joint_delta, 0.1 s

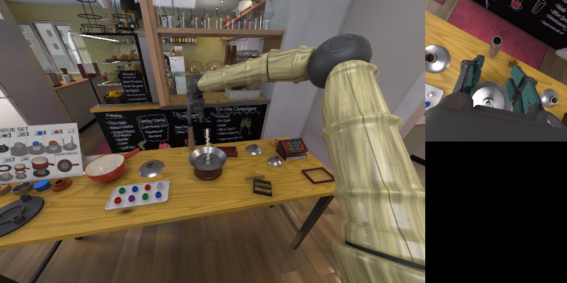R joints 130 19 50 83 113 54 41, 925 -40 1113, 44 8 -89, 19 -98 0, 56. Torso joints 574. Base. Camera 139 -15 1444, 83 -14 -53, -17 -99 0

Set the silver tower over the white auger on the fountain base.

R453465509415511500456500 B500500500
